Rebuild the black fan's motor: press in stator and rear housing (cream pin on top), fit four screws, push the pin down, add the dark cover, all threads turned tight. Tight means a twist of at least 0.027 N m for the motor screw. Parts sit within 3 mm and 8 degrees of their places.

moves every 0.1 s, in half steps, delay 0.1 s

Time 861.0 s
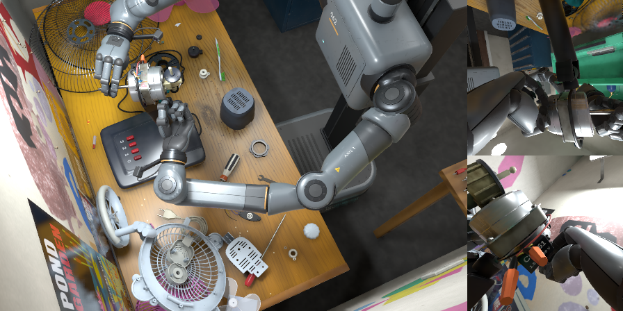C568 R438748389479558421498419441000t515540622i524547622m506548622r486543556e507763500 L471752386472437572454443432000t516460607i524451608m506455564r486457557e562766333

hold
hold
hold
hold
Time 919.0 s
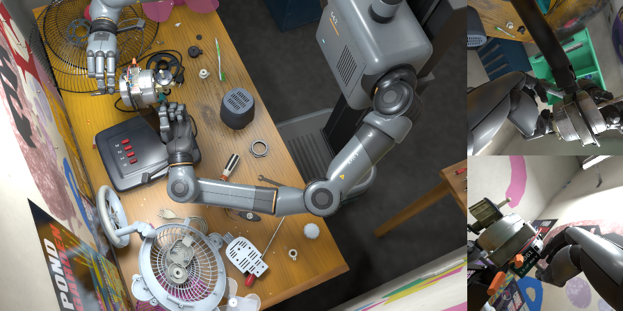C568 R437744389501556417506417444020t517529624i525565625m506565625r487541567e505759487 L469757386473425560485442420004t517469608i525439609m506456575r487460567e568776332

hold
hold
hold
hold
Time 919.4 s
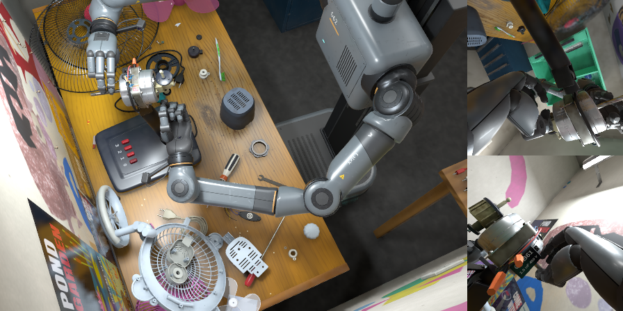C568 R437744389501556417506417444020t517529624i525565625m506565625r487541567e505759487 L469757386473425560485442420004t517469608i525439609m506456575r487460567e568776332

hold
hold
hold
hold
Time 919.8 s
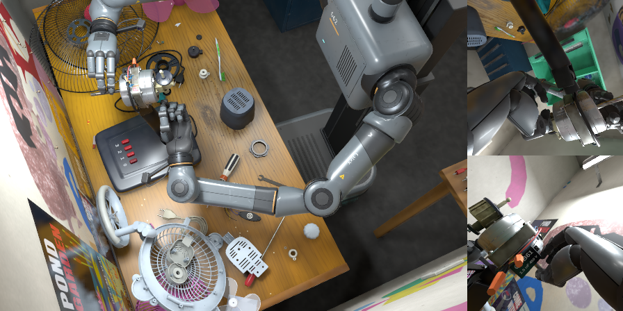C568 R437744389501556417506417444020t517529624i525565625m506565625r487541567e505759487 L469757386473425560485442420004t517469608i525439609m506456575r487460567e568776332

hold
hold
hold
hold
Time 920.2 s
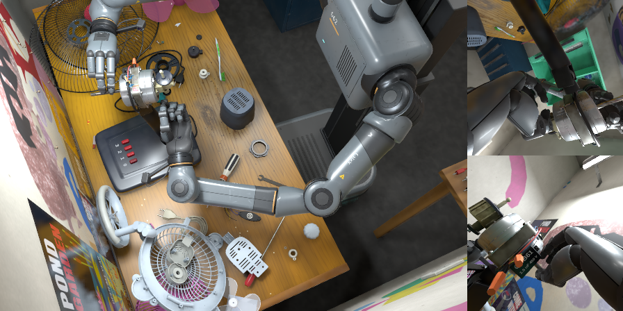C568 R437744389501556417506417444020t517529624i525565625m506565625r487541567e505759487 L469757386473425560485442420004t517469608i525439609m506456575r487460567e568776332

hold
hold
hold
hold
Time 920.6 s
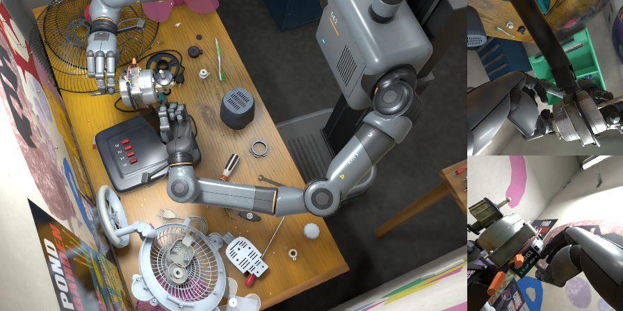C568 R437744389501556417506417444020t517529624i525565625m506565625r487541567e505759487 L469757386473425560485442420004t517469608i525439609m506456575r487460567e568776332

hold
hold
hold
hold
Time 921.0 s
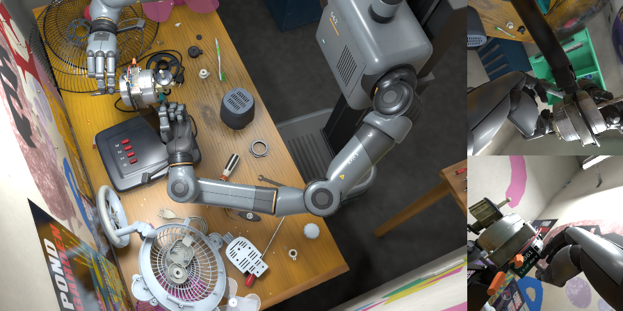C568 R437744389501556417506417444020t517529624i525565625m506565625r487541567e505759487 L469757386473425560485442420004t517469608i525439609m506456575r487460567e568776332

hold
hold
R498500499501500498500
R487502502506502494500
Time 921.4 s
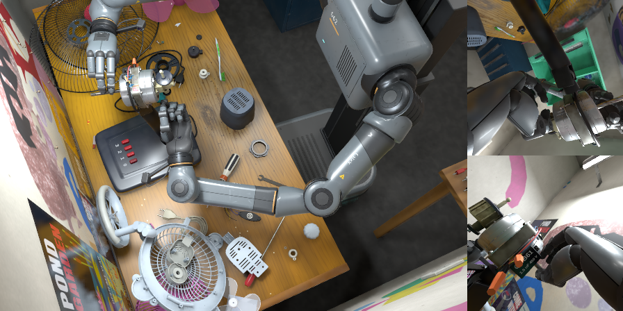C568 R437744389501556417506417444020t517529624i525565625m506565625r487541567e504759487 L469757386473425560485442420004t517469608i525439609m506456575r487460567e568776332

R477506503508504491500
R478510498507504488500
R481512493506504490500
R489510491
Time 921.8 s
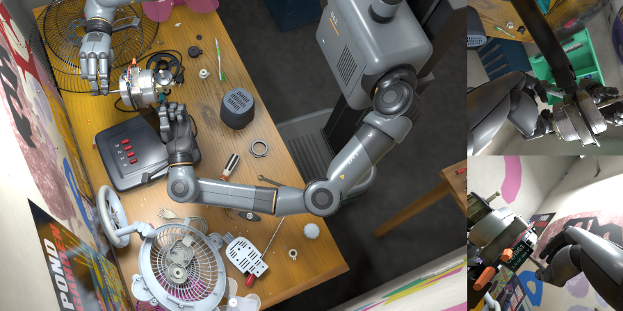C568 R432746389504560420498420440020t517529624i525565625m506565625r487541567e504755483 L469757386473425560485442420004t517469608i525439609m506456575r487460567e568776332

R498506492503502499500
R500504496
hold
hold
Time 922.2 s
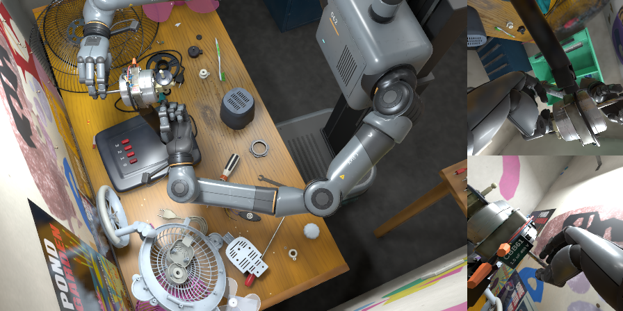C568 R432747388503561421497421439020t517529624i525565625m506565625r487541567e504755482 L469757386473425560485442420004t517469608i525439609m506456575r487460567e568776332

hold
hold
hold
R498502499
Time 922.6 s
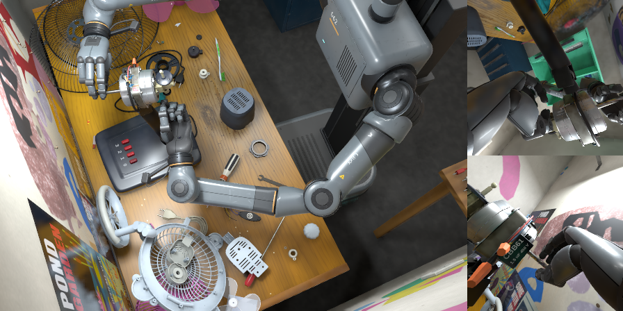C568 R432747388503561421497421439020t517529624i525565625m506565625r487541567e504755482 L469757386473425560485442420004t517469608i525439609m506456575r487460567e568776332

hold
hold
R501500498
hold
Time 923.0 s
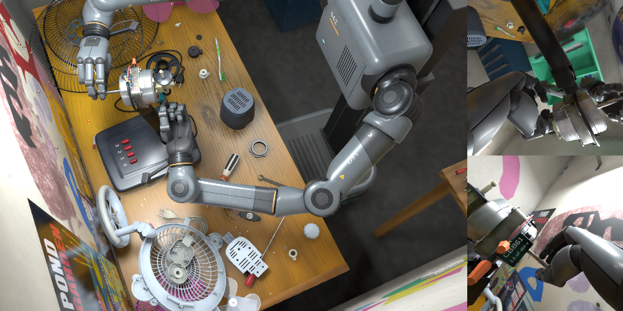C568 R432748388503561421497421439020t517529624i525565625m506565625r487541567e504754481 L469757386473425560485442420004t517469608i525439609m506456575r487460567e568776332

hold
Rt500506500i499494500m500495500
R499498502
Rt500506500i499494500m500495500
R502498501t500506500i499493500m500495500
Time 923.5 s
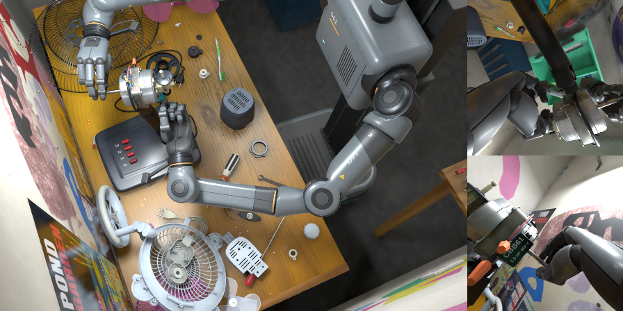C568 R431748388503561421497421439010t517534624i525560625m506561625r487541567e504754481 L469757386473425560485442420004t517469608i525439609m506456575r487460567e568776332

Rt500505500i499494500m500495500
Rt500501499i499494499m500495500
Rt500503499i500497499m500499500
Rt502518493i499490496m500493496r500500498
